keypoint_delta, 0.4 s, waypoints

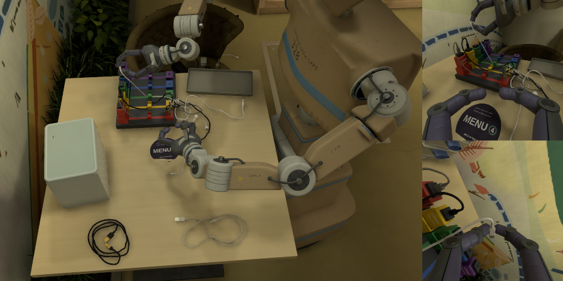R -287 941 949, -95 29 -6, -29 -89 35, 4, tips 0 -11 145, 0 9 145. L -114 1020 766, -46 31 83, 87 0 49, 18, tips 0 17 130, 0 -17 131. Base. Camera 1124, 1 82 57, 100 -1 0

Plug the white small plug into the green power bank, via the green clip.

R499510503495484489501506504t500537473i500452457 L500500500504500502496500498t500500500i500499500 B500500500
